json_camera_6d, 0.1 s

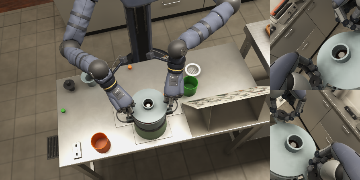R -30 71 1003, 11 47 87, 67 61 -42, 0, tips 17 67 113, 26 48 121, 4 62 127, -10 43 58, -22 41 52. L 144 32 1006, 10 47 88, 17 -88 45, 19, tips 18 -30 124, 23 -62 124, 4 -67 125, -10 -43 56, -22 -42 50. Base. Camera 1178, -9 -47 -88
{"right": {"position": [-0.030, 0.071, 1.003], "rotation": [0.734, -0.632, 0.247, 0.669, 0.612, -0.421], "gripper": 0.000, "thumb": [0.017, 0.067, 0.113], "index": [0.026, 0.048, 0.121], "middle": [0.004, 0.062, 0.127], "ring": [-0.010, 0.043, 0.058], "little": [-0.022, 0.041, 0.052]}, "left": {"position": [0.144, 0.032, 1.006], "rotation": [-0.981, -0.104, 0.166, 0.169, -0.875, 0.453], "gripper": 0.019, "thumb": [0.018, -0.030, 0.124], "index": [0.023, -0.062, 0.124], "middle": [0.004, -0.067, 0.125], "ring": [-0.010, -0.043, 0.056], "little": [-0.022, -0.042, 0.050]}, "base": [0.000, 0.000, 0.000]}

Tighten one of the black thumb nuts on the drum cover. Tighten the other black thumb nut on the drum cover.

{"right": {"position": [-0.035, 0.069, 1.004], "rotation": [0.738, -0.627, 0.249, 0.666, 0.619, -0.416], "gripper": 0.000, "thumb": [0.018, 0.074, 0.108], "index": [0.021, 0.039, 0.117], "middle": [0.005, 0.040, 0.116], "ring": [-0.010, 0.043, 0.057], "little": [-0.022, 0.042, 0.052]}, "left": {"position": [0.143, 0.031, 1.004], "rotation": [-0.980, -0.106, 0.169, 0.173, -0.875, 0.453], "gripper": 0.005, "thumb": [0.010, -0.063, 0.108], "index": [0.022, -0.048, 0.119], "middle": [0.005, -0.048, 0.117], "ring": [-0.010, -0.043, 0.056], "little": [-0.022, -0.041, 0.051]}, "base": [0.000, 0.000, 0.000]}
